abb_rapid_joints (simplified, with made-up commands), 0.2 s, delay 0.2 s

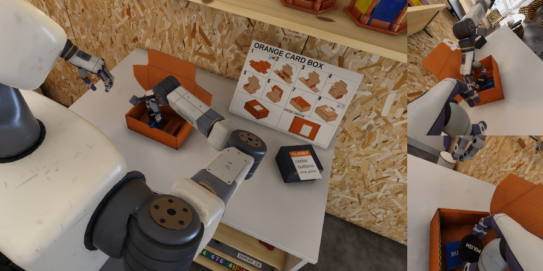R joints 65 5 -85 79 52 -52 21, 534 159 66, 0 0 -100, 55 83 0, 50, tips 15 13 124, 24 78 126, 6 79 125, -10 42 56, -22 42 51. L joints 36 82 -49 105 122 -50 -63, 461 335 156, 7 -16 -98, -41 89 -17, 35, tips 15 -21 124, 24 -72 126, 6 -72 126, -10 -40 66, -22 -39 59. Torso joints 691. Base. Camera -32 -313 823, 58 27 -77, 50 -86 8
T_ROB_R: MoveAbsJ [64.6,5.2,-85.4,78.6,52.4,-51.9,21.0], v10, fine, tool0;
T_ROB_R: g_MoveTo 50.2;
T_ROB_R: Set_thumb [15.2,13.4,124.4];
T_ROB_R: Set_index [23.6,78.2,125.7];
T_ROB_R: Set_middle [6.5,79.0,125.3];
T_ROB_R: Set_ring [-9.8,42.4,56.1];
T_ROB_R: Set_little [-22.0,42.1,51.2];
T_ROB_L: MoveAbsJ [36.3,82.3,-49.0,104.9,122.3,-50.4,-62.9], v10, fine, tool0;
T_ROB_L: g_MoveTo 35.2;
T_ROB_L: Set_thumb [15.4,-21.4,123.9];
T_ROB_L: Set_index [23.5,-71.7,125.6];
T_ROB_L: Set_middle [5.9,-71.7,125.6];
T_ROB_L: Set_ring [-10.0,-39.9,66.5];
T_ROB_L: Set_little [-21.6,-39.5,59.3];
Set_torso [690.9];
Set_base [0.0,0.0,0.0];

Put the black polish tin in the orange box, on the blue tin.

T_ROB_R: MoveAbsJ [61.9,4.5,-86.3,75.5,50.5,-48.9,20.0], v80, fine, tool0;
T_ROB_R: g_MoveTo 35.8;
T_ROB_R: Set_thumb [16.1,31.3,121.6];
T_ROB_R: Set_index [22.5,68.8,124.6];
T_ROB_R: Set_middle [6.5,69.5,123.3];
T_ROB_R: Set_ring [-9.9,41.7,56.3];
T_ROB_R: Set_little [-21.7,42.1,51.2];
T_ROB_L: g_MoveTo 35.1;
T_ROB_L: Set_thumb [15.5,-21.5,123.9];
T_ROB_L: Set_middle [6.6,-71.1,125.3];
T_ROB_L: Set_ring [-10.0,-39.8,66.4];
T_ROB_L: Set_little [-21.4,-39.5,59.4];
